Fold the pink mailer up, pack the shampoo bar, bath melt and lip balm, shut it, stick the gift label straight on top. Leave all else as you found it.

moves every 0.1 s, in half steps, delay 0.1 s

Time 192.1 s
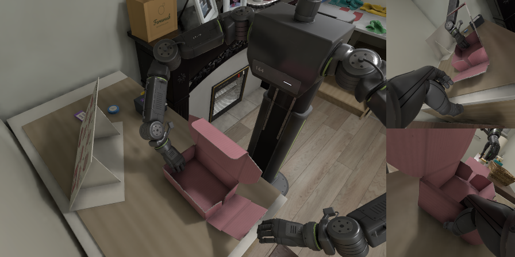C547 R489699384511597520570507429004t513532604i514548604m503548604r489548602l477548592e479615451 L558675306480598507591521465047t513492605i517433606m503433605r490432602l477432592e647609323

Lt500499500i500501500m500501500
Rt500525487i503483492m500496498r501496499 Lt500498500i500501500m500501500
L501502503m500502500r500502500l500502500
L501524503502500504500t500494499i500503500m500501500
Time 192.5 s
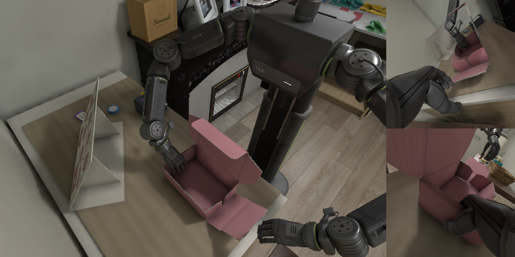C547 R489699384511597520570507429004t512532604i514548604m503548604r489547603l477548592e479615451 L558675306480598507591521465040t513487605i517435605m503435605r490434602l477432592e647609323

L498550503503500507500t500498500i500501500m500501500e484522499
L495572508503500509500
L490580512502500511500
L477566528503500509500t500501500
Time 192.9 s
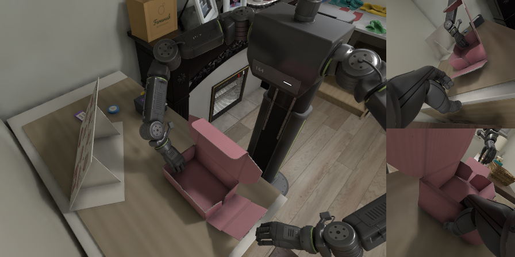C547 R489699384511597520570507429004t512532604i514548604m503548604r489547603l477548592e479615451 L557684307476597509590525465037t513485605i517436605m503436605r490435602l477433592e645613323

L463542543503504507500t500503500i500497500m500498500r500498500l500498500
L452512548504514505500t500507500i500494500m500494500r500494500l500494500
L447492545507526504500t500503500i500497500m500498500r500498500l500498500
L445476541509538504500t500506500i500494500m500493500r500494500l500494500
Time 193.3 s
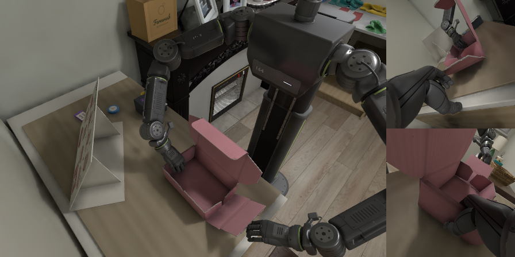C547 R489699384511597520570507429004t512532604i514548604m503548604r489547603l477548592e479615451 L551689313474596513587529461045t512490605i517432605m503432605r490431602l477429592e640618323

L443466537512544503500t500505500i500495500l501498500
L440458545513544501500m500494500e419506488
L435456553516542498500t500502500i500499500m500497500l500499500e416500491
L431460563517534496500t500503500i500498500m500496500r500497500l500498500
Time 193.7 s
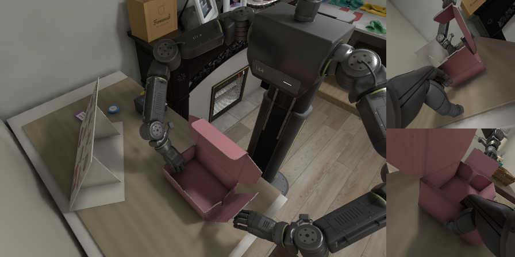C547 R489699384511597520570507429004t512532604i514548604m503548604r489547603l477548592e479615450 L541683321478594527575534443055t512494605i517427605m503427605r490427602l477426592e629620322

L431470570518524498500t500503500i500497500m500495500r500497500l500498500
L436482570519514500500t500503500m500495500r500497500l500497499
L441492569518504505500
L449500565516498508500
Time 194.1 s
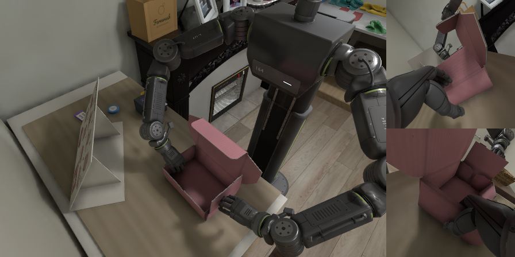C547 R489699384511597520570507429004t512532604i514548604m503548604r489547603l477548592e479615451 L532680330481591536570539440060t512497605i517425605m503423605r490424602l477423591e619622322

L455506559513494509500t500499500i500501500m500501500r500501500l500501500
L460512555509494508500t500495500i500502500l500501500
L461516549t501487500i500504500m500502500r500504500l500503501
L465524539496502495500t501477498i500510500m500504500
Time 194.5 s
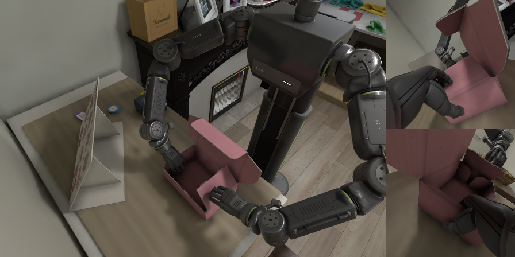C547 R489699384511597520570507429004t512531604i514548604m503548604r489547603l477548592e479615451 L525681338476588541570545445051t513492605i517429605m503429604r490425602l477424591e616626324

L472526529488512485500t502473495i500514499m500506500
L478530519483520475500t500508500i500497500m500497501
L482530512481524471500t499515501
Rt501527486i503485493m501498499 L488526511485520476500t499518500i500490500m500494501
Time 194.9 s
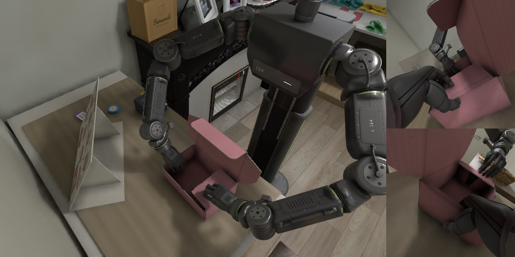C547 R489699384511597520570507429004t512531604i514547604m503548604r489547602l477548592e479615451 L522685342487592537569535437044t513488605i517432606m503430605r490428602l477426592e608626325

Lt499510500
Rt501527487i502486494r500496498 Lt500502500
Rt502527487i498491497m500497499 Lt500498500m500498502
Ri497493498
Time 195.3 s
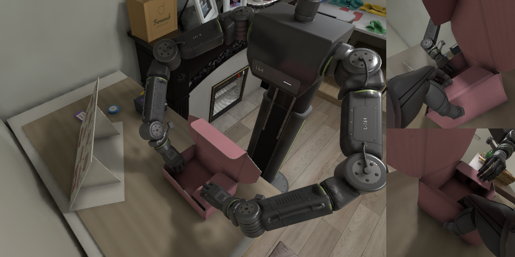C547 R489699384511597520570507429004t512531604i520547604m503548604r489547602l477548592e479615450 L521686342494594534567529432055t512495605i517428605m504427604r490427602l477426592e604625325

Ri497492497 Lt500498500m499500502
Ri499488495 L502508501t500498500m499502501r500501500l500501500
L500504500t500495500i500503500m500501500
L500500500t501489500i500506500m500503500r500503500l500502500
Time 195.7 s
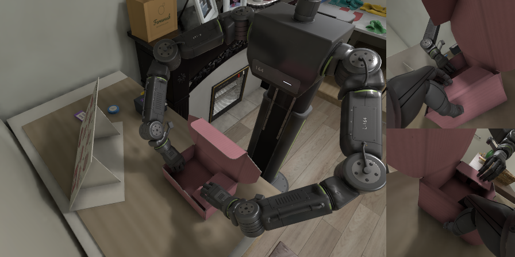C547 R489699384511597520570507429004t512531604i519548605m503548604r488547602l477548592e479615450 L521686342494594534567529432053t513492604i517429605m504425605r490427602l477427592e604625325

Ri498489496 L500498500t501480497i500511499m500506499
L502498497499500497500t501479496i500512499m500508499r500505500l500503500
Rt503527486i498489495 L505500496499502497500t502473493i500513498m500510499r500507500l500505500
L505504496499504497500
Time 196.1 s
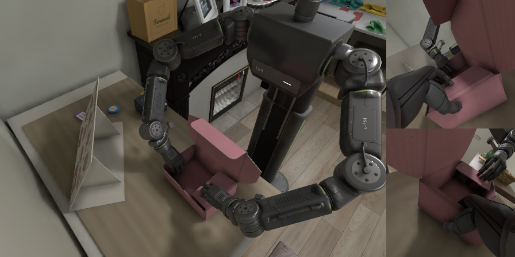C547 R489699384511597520570507429004t512531604i519548605m503548604r488547602l477548592e479615450 L521685342495594534567528432039t513485604i518437605m504429605r490430602l477431592e604624325

L506508499498506496500t502478495i499509499
L504514500496506495500t501479495i499511498m499510499r500508500l500505500
L504520500497506493500t501483496i500509498m499509499r500510500l500505500
L504524500495506492500t500489498i500506499m500507500r500502500
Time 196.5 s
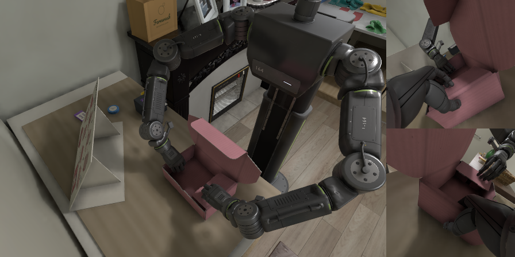C547 R489699384511597520570507429004t512531604i519548605m503548604r488547602l477548592e479615450 L522686341497594534565527429034t514482604i518439605m503432605r489433602l477437592e603624325

L504524500498506492500t500496499i500502500m500504500
L504522500497504493500r500501500
Lt499498500i500501500m500503500r500501500
Lt499499500i500501500
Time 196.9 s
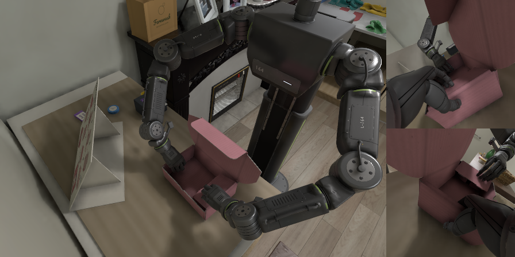C547 R489699384511597520570507429004t512531604i519548605m503548604r488547602l477548592e479615450 L522686341499594533564527428035t514482604i518438605m504432604r490432602l477438592e601624326

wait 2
L506512502498500496500t499499500i500501500m500503501r500501500
L507502500499500497500t499502500i500498501m500502501l500497500e500490496
Rt504527487i498488495 L508494498t499507501i500495501m500500501r500499500l500493500e502490494
L508488498t499506500m500501501r500500501e502488494
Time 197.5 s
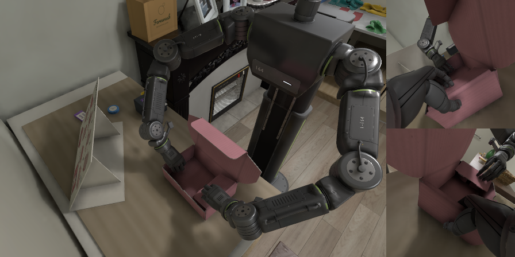C547 R489699384511597520570507429004t512531604i519548605m503548604r488547602l477548592e479615450 L522686341499594534564527428039t513484604i518436605m503431605r490432602l477435592e601624325

L509484497t499507500i500494500m500499501r500498500l500494500e502492494
L508484495r500498500l500496500e503490495
Rt504527486i499487494 L508488495
L505494496m500499500
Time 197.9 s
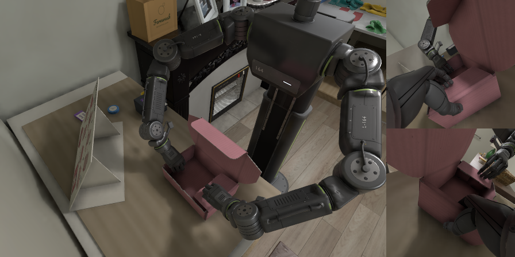C547 R489699384511597520570507429004t513531604i518548604m503548604r488547602l477548592e479615450 L523684340499594533564526428048t512491604i518430605m503430605r490430602l477428592e603622324

L504498498
hold
hold
hold
hold
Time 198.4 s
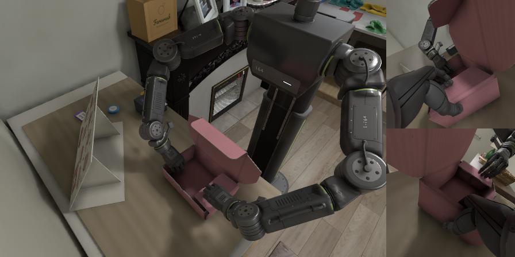C547 R489699384511597520570507429004t513531604i517548604m503548604r488547602l477548592e479615450 L523683340500594533564526428049t512491604i518430605m503429605r490430602l477428592e603622324

hold
L503500499
hold
Lm500501500
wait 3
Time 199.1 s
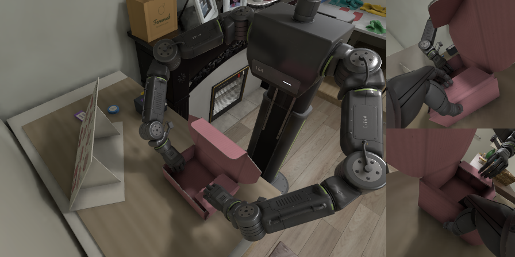C547 R489699384511597520570507429004t513531604i517548604m503548604r488547602l477548592e479615450 L524683339500594533564526428049t512491604i518430605m503430605r490430602l477428592e603622324

L498502503
L495506508
L491508511
L491512511
L495516508
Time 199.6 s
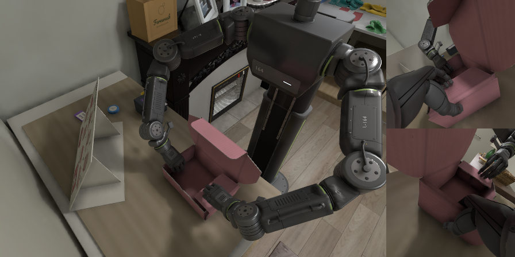C547 R489699384511597520570507429004t513531604i517548604m503548604r488547602l477548592e479615450 L523684340500594533564526428049t512491604i518430605m504430605r490430602l477428592e602623325

Rt505527486m500498499r501495498 L498520506498502496500t500499500r500501500l500501500
L501522503i500501500m500501500
L502524501496504495500t500497500i500503500r500503500
L503526502493504496500t501493500m500502500r500506500l500505499
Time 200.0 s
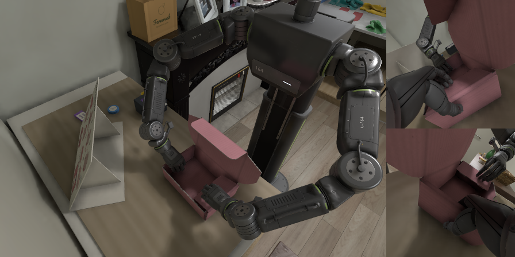C547 R489699384511597520570507429004t513532604i517548604m503548604r488547602l477548592e479615450 L522687341501594533564525427048t512491604i518430605m504431605r490430602l477429592e600624326

L504524500492502495500t501492500i500503500
L504518500492502495500r500501500
Lt500493500i500504500m500504500r500501500l500503500
Lt500494499l500503500
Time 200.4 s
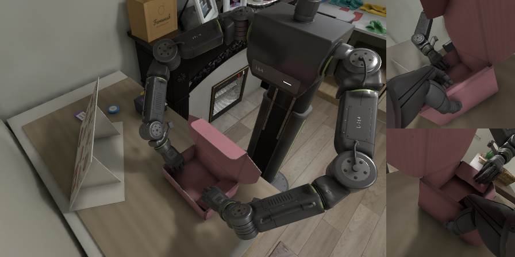C547 R489699384511597520570507429004t513532604i517548604m503548604r488547602l477548592e479615450 L523690341504596529563520425039t513484605i518434605m503432605r489433602l477434591e599624326

Li500504499m500505499l500504500
Lt500494499i500504499m500505499l500504500
Lt500495499
Lt500497500i500501500
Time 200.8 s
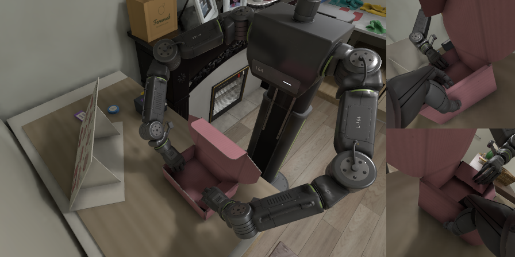C547 R489699384511597520570507429004t513532604i517548604m503548604r488547602l477548592e479615450 L523691341505596528563519425035t513483604i518437605m503434605r489433602l477439591e599624326

Lt500498500m500503500
L501504503498500499500t500499500m500501500
L502512504494500494500t500499500m500499500
L505520508491500492500t500493499i500503500m500502500r500505500l500499500
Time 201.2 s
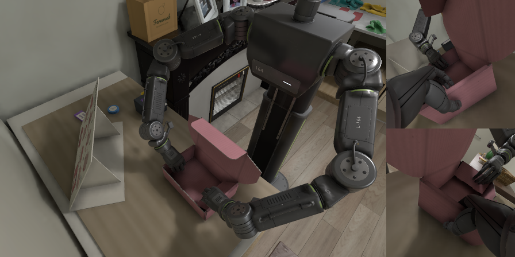C547 R489699384511597520570507429004t513532604i517548604m503548604r488547602l477548592e479615450 L523691341505596528563518425036t513483604i518437605m503434605r489434602l477440591e598624326

L507524507489500491500t501485497i499507499m500504499r500507500
L509526508489500491500t502476493i499512498m500508499
L510524507489500491500t503472490i499514497m500507498
L509526508491500492500r501504499
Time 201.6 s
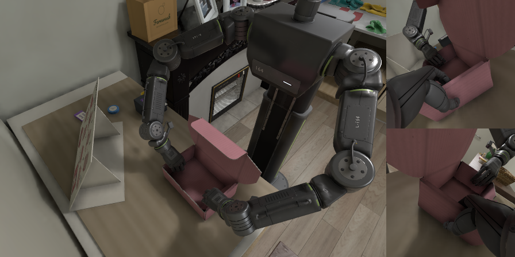C547 R489699384511597520570507429004t513531604i517548604m503548604r488547602l477548592e479615450 L524695341511597521564510424017t513473602i517446604m503442604r489440602l477439591e598624327

L510526511493500493500t503475491i500512497m500506499r500504499l500504500
Rm500499500r501495498 L507526512494500494500t502478492e491502503
L508526510494500494500t503478492r500502500
L507524507494500494500t503478491r500502500
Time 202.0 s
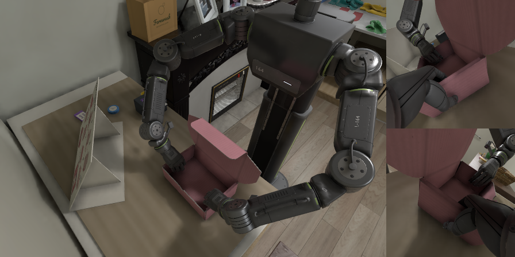C547 R489699384511597520570507429004t513531604i517548604m503549604r488547602l477548592e479615450 L525696341513597519565506424015t512472602i517446604m503444603r489443601l476442591e597623326

L508522505493500493500
L512520503493500493500
L514518500495502492500
L513514499499502494500
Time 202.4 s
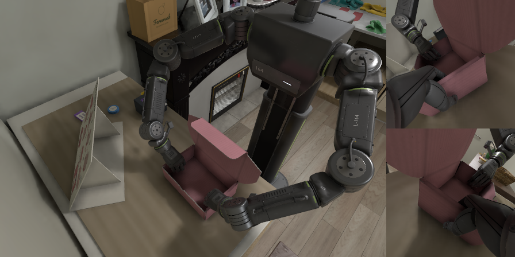C547 R489699384511597520570507429004t513531604i517548604m503549604r488547602l477548592e479615450 L526698341516597515565501424011t512469601i517446604m503444603r489444601l476443591e597622326

hold
Lt504480492i500513496m500506499r500503500l500503500
hold
L507508504i500513496r500503499l500503500
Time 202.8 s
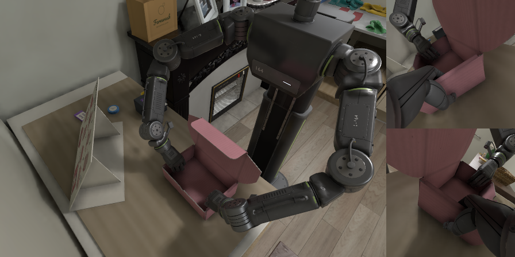C547 R489699384511597520570507429004t513531604i517548604m503549604r488547602l477548592e479615451 L527698340517597515565500424005t512466601i517448604m503447603r489446601l476445592e597622326

L506508506501500498500r500502500
Lt504481492i500512496m500504499r500502500l501502500
L504508505
Lr500502500
Lt504481491
Lr500503499
L504510505t503486494i499508497m500502499r500502499
L501512506t503491497i499506499m501500500r500501500
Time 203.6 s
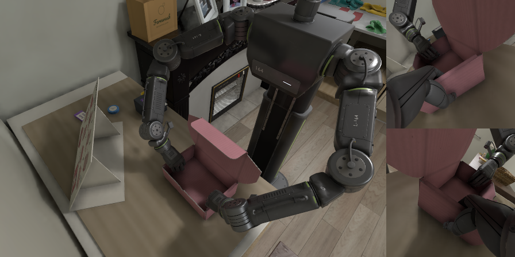C547 R489699384511597520570507429004t513531604i517548604m503549604r488547602l477548592e479615451 L527698340517597515565500424004t512466601i518449604m503448604r489448601l477447591e597622326

L501516506t503494498i499504499
L501522506t502495499i500503500m500499501
L502524504t501496499i500502500m500498501
L503528502t500496499i499500500
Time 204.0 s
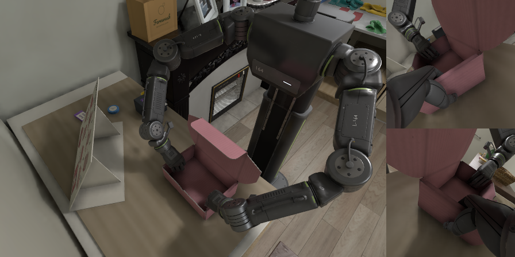C547 R489699384511597520570507429004t513531604i517548604m503549604r488547602l477548592e479615450 L526699340517598514564500424007t513469603i518450604m504447604r489449602l477447591e596623327

L503528502t500496499i500500499
Lt500497499
Rm501498499r502494497 Lm500499500
Li500499501
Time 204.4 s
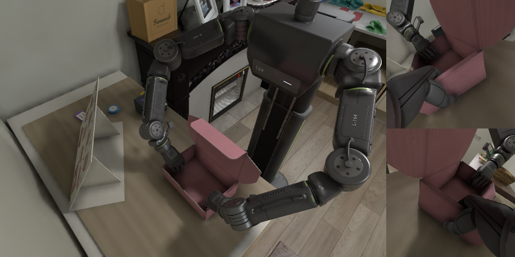C547 R489699385511597520570507429004t513532604i517548604m503549604r489547602l477548592e479615450 L526700340515598513564500423010t514470603i518450604m504446604r489449602l476448591e596624327

Lt500496499
hold
Ll501500500
Li500501500m500501500l501501500
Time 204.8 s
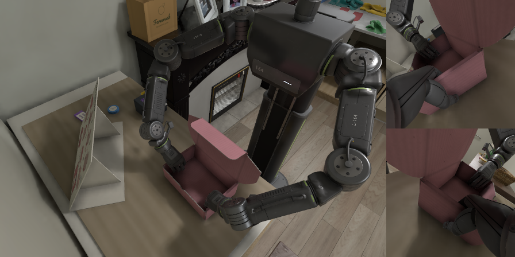C547 R489699385511597520570507429004t513532604i517548604m504549604r490547602l477548592e479616450 L526700340515598513564500423011t514471603i517449605m504446604r489449602l476448591e596624327

hold
hold
L509510501t500492498i500502499m500501500
L508500503t501483494i500507498m500504499r500501500
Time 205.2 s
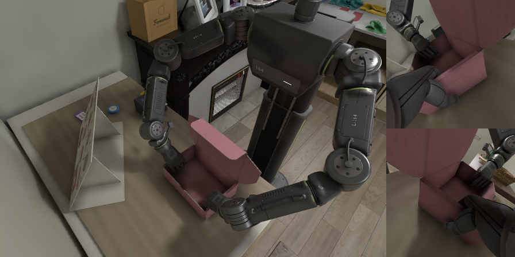C547 R489699385511597520570507429004t513532604i517548604m504549604r490547602l477548592e479616450 L526700340515598513564500423009t514470603i517450604m504447604r489449602l476449591e596624327

L508494503t502474488i500512495m500506498r501503499l501500500
L508490503t503474487
L505490503t504474487i499512495m500505498l501502500
Lt504474487i499513495
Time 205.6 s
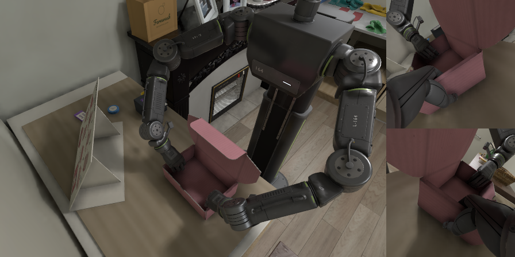C547 R489699384511597520570507429004t514531604i518548604m504549604r490547602l477548592e479615451 L526699341517598514564499423005t513468603i518451604m504450603r490451601l476449591e596623326

Ll501502500
Li499514494
Lm500505499l501501500
hold
Lt504473486
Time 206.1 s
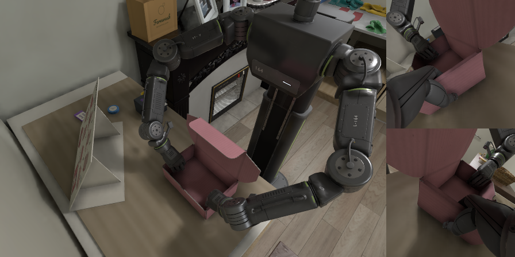C547 R489699384511597521570507429004t513531604i518548604m504549604r490547602l477548592e479615450 L526698341518597514564500423004t513468603i517451604m504451604r490451601l476451592e596623326

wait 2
R502504504497508493500t504524488i499489496r500495497 L505504503503496499500t504476489i500512495m500504498
R503502507493514488500t504522490i499490496m500499500 L506508506t504479490i500511495m500503498r500501500
R503504507492514487500t504520491i500491497m499500500 L506512506t503480491i499510496
R503510507t504520491i500493497r501496498 L506514506t503481492i499509496m500502499
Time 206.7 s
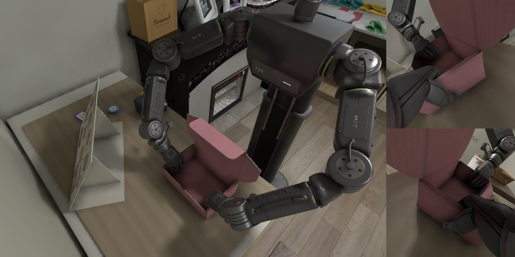C547 R489699384515597518568503427005t513530604i517547604m503549604r489547601l477548592e479616453 L527699341518597515565500424004t513468604i518451604m503451604r490451601l476451592e597623326

R501516506t503519492i500494498m500498499r501497499 L504516505t503482493i499509497
R501520506i499495498r501498499e507514497 L505520503t503483493i500508497
R501522506 L503522502r499500500
R501526506t504519493i500496499 L503526502
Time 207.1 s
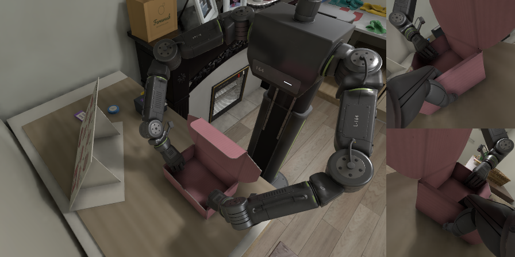C547 R489699384514598516567502426005t512529604i517546604m503547604r490546601l477548592e479616453 L527699341516598514565500424005t513469604i518452604m503451604r490451601l476452592e597624327

Rt502519493i500495498r500499500 Lt502484494i499507498m500501500r500501500
hold
R500524507t502519493
hold
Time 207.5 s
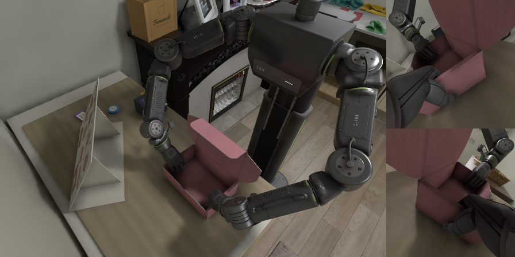C547 R489699384514598515567502426005t512529604i517546604m503547604r490546601l477548592e479616452 L527700341516598513565500424005t513469604i517452605m503451604r490451602l476452592e596624327

hold
hold
R500512507506504494500t502516494i500497499m500501500 L507512504501496491500t501486495i500505498
R502502508510504499500t502514495i500498499 L506502506497496486500t501488496i500504499m501500500
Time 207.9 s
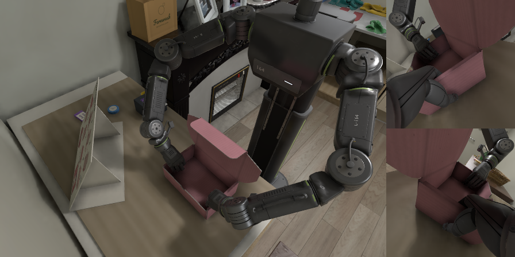C547 R489699384514598516567502426005t512529604i517546604m503547604r489546602l477548592e479616452 L527700341516598513565500424005t513469604i517452605m503451604r490451602l476452592e596624327

R503502507515504503500t501513496m500501500 L506502506494496484500t501489496i500503498e491480496
R504506505514504504500t501511496i500498499m500501500r500499500 L505508508491496485500t501490497i500503499
R504512505512502503500t501510497 L505512508492498487500t501491497
R504516505 L505518508t501492497m499500500r500501500
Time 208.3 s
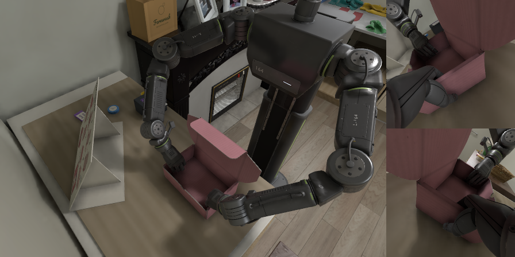C547 R489699385510597521566509425006t512530604i518548604m503549604r489548602l477548592e478613451 L527699341522597508566492425006t512469604i517451605m504450604r490451602l476451592e595621326

R504520505t502509497 L506520506t502492497i500503499
R503524507 L505524503
Rt502508497 Lt502492498
Ri499498500 L505522503i500502499
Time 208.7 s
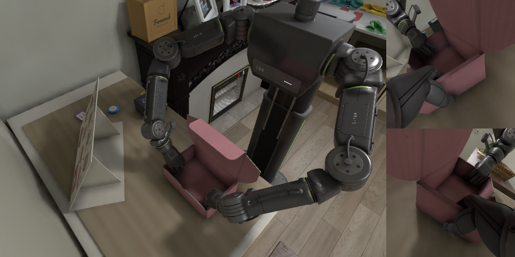C547 R489700384509597522566511425006t512530604i518548604m503549604r489548602l477548592e479614450 L527700342522597507566490426006t512470604i517452604m503450604r490451602l476451592e594621326

L505522503503500495500
Rt501509498
Ri500498499
hold
